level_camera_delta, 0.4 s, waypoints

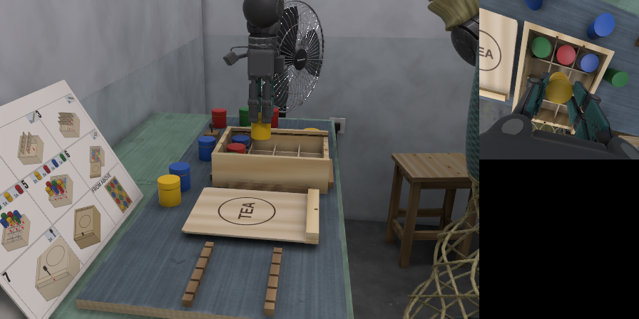R 49 300 1018, -1 100 0, 16 0 99, 44. Base. Camera 469, 0 38 92, 100 1 0

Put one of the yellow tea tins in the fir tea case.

R500524499501500499491 B500500500
